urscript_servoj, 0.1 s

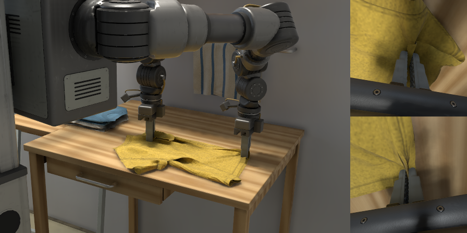R joints 91 24 -122 76 -59 8 -136, 589 -261 15, 0 0 -100, 98 18 0, 3. L joints 87 3 -113 86 -67 -1 105, 499 44 16, 0 0 -100, 93 36 0, 7. Torso joints 699. Base. Camera -528 -834 524, 76 57 -31, 61 -79 3
servoj([1.5896, 0.4179, -2.1380, 1.3338, -1.0258, 0.1473, -2.3765]) # right
rq_move(247) # right
servoj([1.5189, 0.0531, -1.9648, 1.5002, -1.1757, -0.0217, 1.8251]) # left
rq_move(239) # left
set_torso([0.699])
set_base([0.000, 0.000, 0.0000])

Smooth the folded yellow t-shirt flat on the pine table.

servoj([1.5876, 0.4114, -2.1397, 1.3181, -1.0249, 0.1540, -2.3834]) # right
rq_move(255) # right
servoj([1.5180, 0.0531, -1.9674, 1.4858, -1.1734, -0.0171, 1.8126]) # left
rq_move(237) # left
set_base([0.000, 0.000, -0.0002])
